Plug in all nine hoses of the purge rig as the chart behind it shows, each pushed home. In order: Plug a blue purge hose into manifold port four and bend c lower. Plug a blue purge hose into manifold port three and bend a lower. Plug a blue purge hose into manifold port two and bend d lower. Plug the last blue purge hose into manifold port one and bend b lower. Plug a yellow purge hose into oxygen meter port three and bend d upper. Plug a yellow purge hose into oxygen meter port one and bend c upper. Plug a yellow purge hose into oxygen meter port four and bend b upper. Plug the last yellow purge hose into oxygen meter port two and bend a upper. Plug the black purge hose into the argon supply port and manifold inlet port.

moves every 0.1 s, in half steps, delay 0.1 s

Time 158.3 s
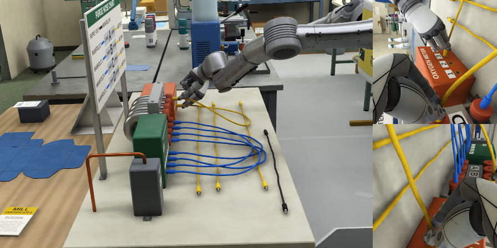C522 R486670729422563504499505400000t517541635i518559637m507548575r489544567e600615777 L485644679425566500497496400000t517458635i518441636m507452572r490455564e563574588

R494496497t502518494i503480493m500500499r500500499 L493508496t503471488i505527488
R497494497t502517494i503482493 L496506496t503474489i505525489
R499496496t501508497i500491497m500499502r500500502 L499508496500500500500t501486494i502513494m500501503r500501503
R499494496t500498499i500503499m500499505r500499504 L499506496t500501498i500499498m500500506r500501505
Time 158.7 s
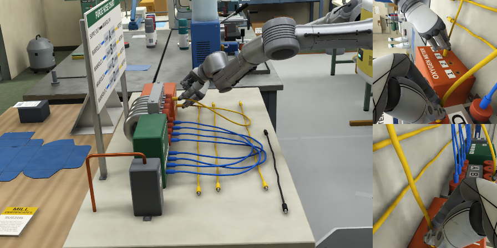C522 R486670729422563505498505400000t517541635i518558636m507548574r489544566e601615778 L485644679425566499497496400000t517458635i518441636m507452572r490455564e563573587

R502494496t499493500i497508499m500500506r500499505 L502506496t499507499i499492499m500500507r500502507
R504492496t499493499i498509498 L504502496t499508499i499492499m500500506
R507490496i498509499 L507496496t499507500i499492500m500500502
R513486496t500498500i499503500 L513484499t500503500i500497500m500500501
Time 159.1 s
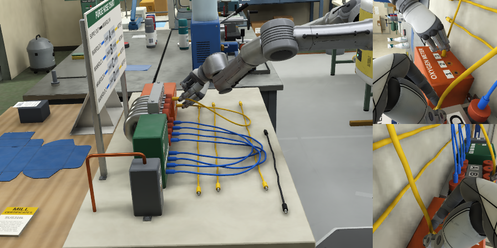C522 R486670729422562505498505400006t516535634i517566635m507547580r489543571e602614779 L485645679425566499497496400005t516465634i517434635m507453580r490457571e563573586

R517474498 L518474499t500500501i500500501
R520466498t500501501e505486511 L520468498
R518464496t500501500i500499500 L517466498t500499500
R511472497 L511470497
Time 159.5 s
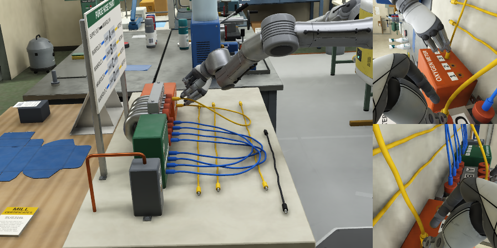C522 R489665728422562505498505400008t516533635i516568635m507547581r489543571e604611782 L488641679425566500497496400008t516466635i517432636m507453580r490457571e563569585

R504484499
R503494497 L503496497
hold
hold
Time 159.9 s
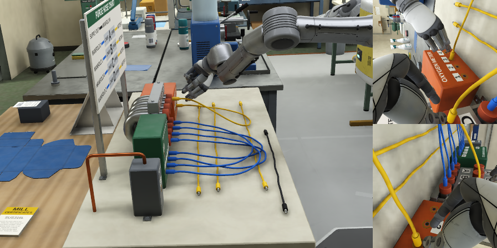C522 R490662728422562505498505400007t516534634i517567635m507547580r489543571e605608784 L489637679425566499497496400007t516466634i517433636m507453580r490457572e564565584

R509492497500508500500 L510492499500494500500
R517486495499514501500 L518486499501486501500e501482513
R521482494499520501500 L524484499501480501500
R523484492499524501500 L525484501501476501500
